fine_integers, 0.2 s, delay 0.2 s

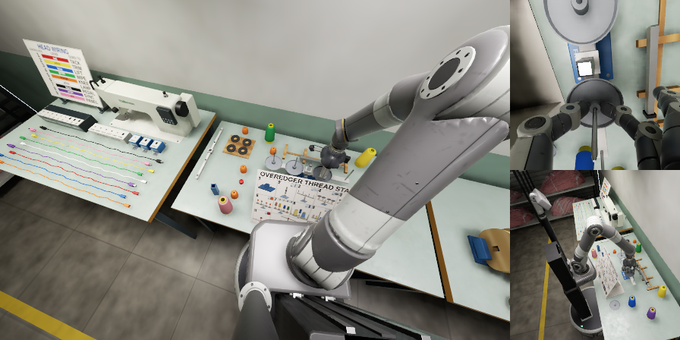R 454 -134 851, -1 -4 -100, 92 -39 0, 16, tips 0 -21 175, 30 95 176, 0 19 177, -30 95 176. Base. Camera 8 162 1568, 51 4 -86, 9 -100 0
45399,-13427,85107,25954,17231,-525,1615,0,-2073,17496,3034,9490,17636,0,1872,17703,-3034,9526,17594,0,0,0

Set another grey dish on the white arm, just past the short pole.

45363,-13390,88651,25952,17231,-524,4372,0,-3681,17547,3034,11040,16786,0,3417,17748,-3034,11075,16744,7,0,2
